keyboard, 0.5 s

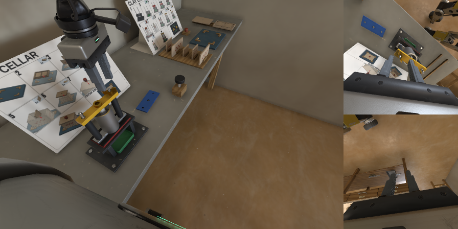R 376 227 64, 30 94 -16, 48 0 88, 29. L -179 252 313, 1 100 -1, -10 0 -99, 40. Base. Head 20 52. Camera 510, 0 79 62, 100 0 0

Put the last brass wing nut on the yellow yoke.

L> a13 r30 s39
